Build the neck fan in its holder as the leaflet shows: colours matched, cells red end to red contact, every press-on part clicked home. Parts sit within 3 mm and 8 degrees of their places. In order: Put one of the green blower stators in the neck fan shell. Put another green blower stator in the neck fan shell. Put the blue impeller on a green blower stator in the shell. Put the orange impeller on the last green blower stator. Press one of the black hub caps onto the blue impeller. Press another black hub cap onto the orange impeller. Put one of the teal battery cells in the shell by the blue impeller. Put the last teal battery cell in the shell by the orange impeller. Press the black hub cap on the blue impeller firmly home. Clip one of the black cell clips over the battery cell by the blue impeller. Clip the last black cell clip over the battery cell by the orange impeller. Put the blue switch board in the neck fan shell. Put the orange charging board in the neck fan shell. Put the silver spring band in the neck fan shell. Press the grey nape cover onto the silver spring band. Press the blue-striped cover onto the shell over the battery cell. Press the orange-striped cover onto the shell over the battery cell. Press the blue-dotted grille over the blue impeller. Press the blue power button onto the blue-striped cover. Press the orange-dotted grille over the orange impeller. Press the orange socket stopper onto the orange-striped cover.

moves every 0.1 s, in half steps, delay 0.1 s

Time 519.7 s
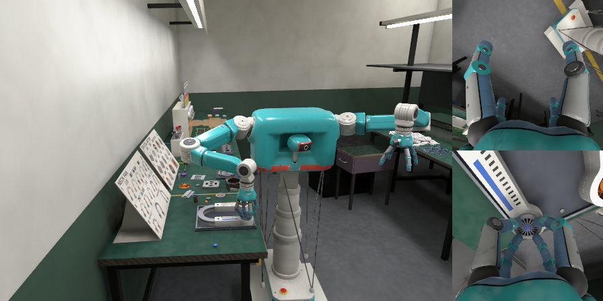C517 R520662549499600499595501530025t500480622i518500621m500518621r482500621e457598586 L679607556501600501400501496126t500573623i573500623m500427623r427500623e725575607

R500508502t500508497i489500496m500489496r511500495
R504500504t500506499i493500497m500492497r507500497
R506494505t500493504i511500505m500511505r489500505
Rt500489505r487500506
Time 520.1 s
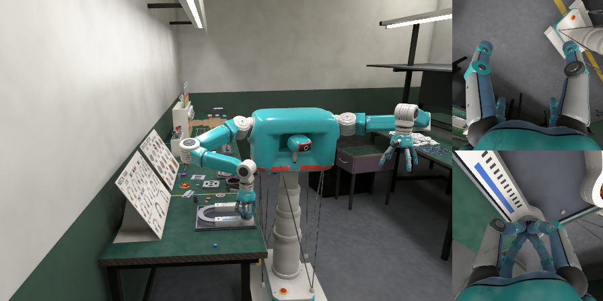C517 R520662549499600500595501531010t500487620i510500618m500510619r490500618e457598586 L679607556501600501400501496126t500573623i573500623m500427623r427500623e725575607

Rt500488505
Rt500491504
Rt500493502i503500501m500504501r496500501
R498500502t500498501i499500500m500501500r499500500
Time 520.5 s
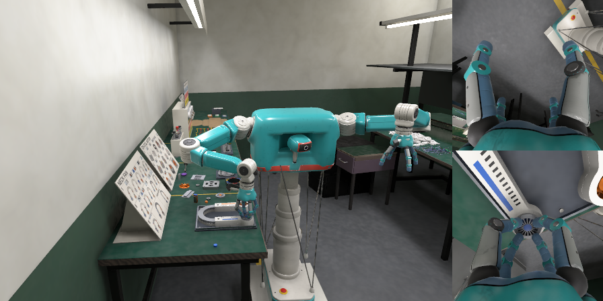C517 R520662550500600500595500531028t500479623i521500623m500521623r479500623e457598586 L679607556501600501400501496126t500573623i573500623m500427623r427500623e725575607

R498494502t500499501i499500500m500499500r501500500
R496482500t500504499i495500498m500495498r505500498
R491452491500504500500t500510496i489500495m500488495r512500495e494468499
R484428480500508500500t500502499i500500501m500500501r500500501
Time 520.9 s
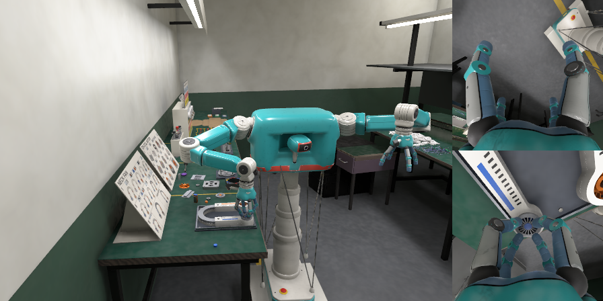C517 R519655548499600500596501529017t500484622i514500620m500514620r486500620e457595586 L679607556501600501400501496126t500573623i573500623m500427623r427500623e725575607

R464446454500516500500i503500502m500503502r497500502
R444478432500524500500
R435496421500530500500t500498501
R433496419500530500500
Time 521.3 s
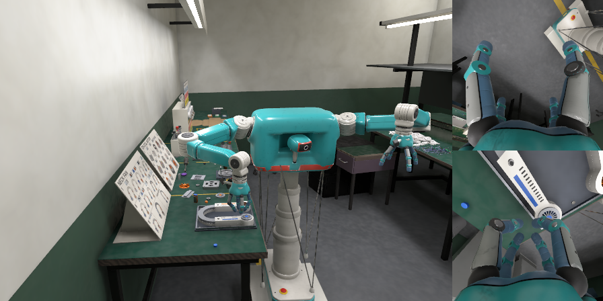C517 R509650536500600500599500513024t500481623i519500623m500519623r481500623e456590586 L679607556501600501400501496126t500573623i573500623m500427623r427500623e725575607

R435496419498530500500
R435496419498530500500
R435498419500530500500
R437502424500528500500
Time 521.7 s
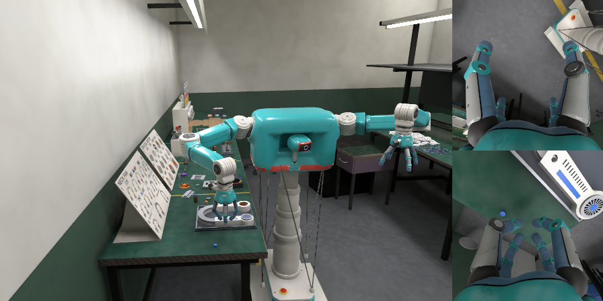C517 R494650518500600501600500491025t500480623i519500623m500519623r481500623e460591582 L679607556501600501400501496126t500573623i573500623m500427623r427500623e725575607

R448520439498522502500
R462540456498516502500
R480546478
R495540493
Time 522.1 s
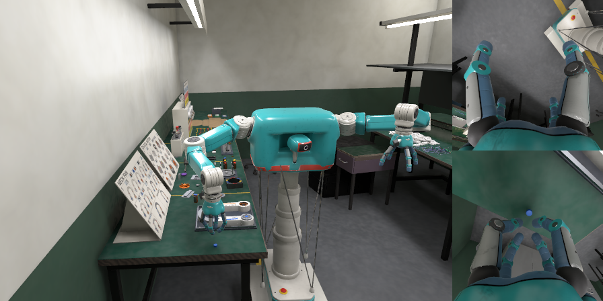C517 R486658508500600501598501479025t500480623i519500623m500519623r481500623e465595577 L679607556501600501400501496126t500573623i573500623m500427623r427500623e725575607

R500524500
R500514502
R500506502
R500502502500502500500
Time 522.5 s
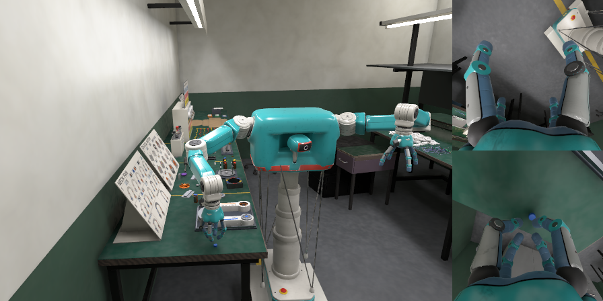C517 R486662508499600501598501479025t500480623i519500623m500519623r481500623e466597577 L679607556501600501400501496126t500573623i573500623m500427623r427500623e725575607

hold
hold
hold
R504506504
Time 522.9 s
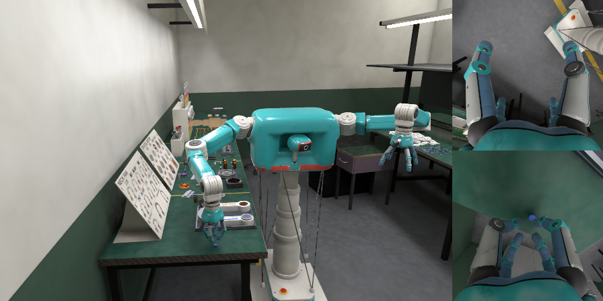C517 R486662508499600501598501478025t500480623i519500623m500519623r481500623e466597577 L679607556501600501400501496126t500573623i573500623m500427623r427500623e725575607

R505516509
R507526513498500498500
R507530511
R503530506
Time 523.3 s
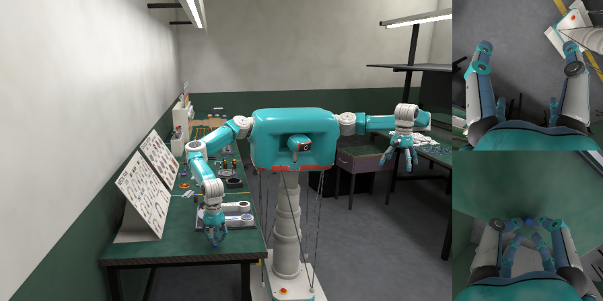C517 R487668510500600500598500478025t500480623i519500623m500519623r481500623e465599578 L679607556501600501400501496126t500573623i573500623m500427623r427500623e725575607

R502528502
R500520502
R500512502
R500504502
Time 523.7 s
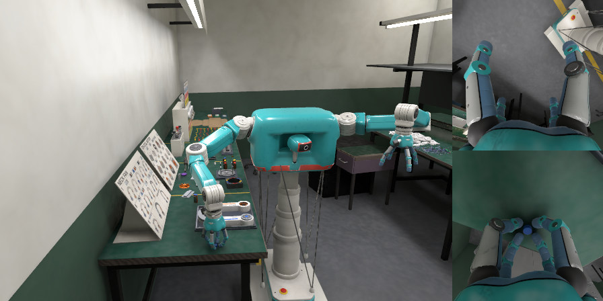C517 R487672510500600500598500478025t500481623i519500623m500519623r481500623e466602578 L679607556501600501400501496126t500573623i573500623m500427623r427500623e725575607

hold
Ri501500500
Rr499500500
Rt500504500i496500500m500496500r504500500
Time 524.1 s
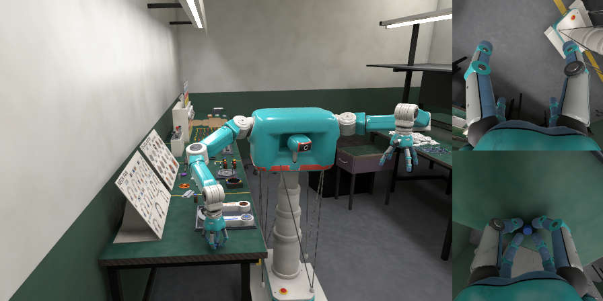C517 R487673510500600500598500478025t500481623i519500623m500519623r481500623e466602578 L679607556501600501400501496126t500573623i573500623m500427623r427500623e725575607

R500500502t500505500m500495500r505500500
R500496502i495500500
Rt500505500i495500500m500495500r505500500
Rt500505500i495500500m500495500r505500500
